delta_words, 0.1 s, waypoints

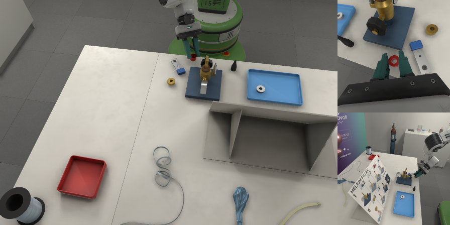R 76 786 806, 20 70 -69, -96 0 -28, 26. Base. Camera 829, -3 83 56, 100 3 0

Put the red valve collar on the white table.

R right 1 down 10 near 1 ccw 1 close 26 B500500500
